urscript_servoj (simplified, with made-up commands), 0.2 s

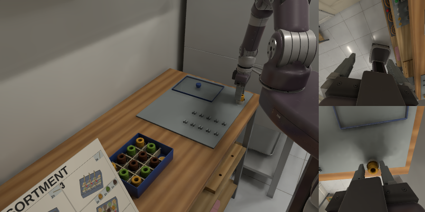R joints 116 38 54 70 0 18 -63, -104 -528 52, 0 0 -100, -80 -60 0, 46. L joints 7 29 1 116 0 34 -7, 425 230 268, 0 0 -100, 0 -100 0, 94. Torso joints 813. Base. Camera 682 311 727, -34 -76 -56, -91 40 0
right: servoj([2.0239, 0.6636, 0.9367, 1.2178, 0.0054, 0.3180, -1.1070])
right: rq_move(131)
left: servoj([0.1163, 0.5045, 0.0231, 2.0171, -0.0014, 0.5981, -0.1152])
left: rq_move(0)
set_torso([0.813])
set_base([0.000, 0.000, 0.0000])

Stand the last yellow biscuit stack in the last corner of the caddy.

right: servoj([2.0242, 0.6714, 0.9378, 1.2128, 0.0055, 0.3118, -1.1072])
set_base([0.000, 0.000, 0.0001])
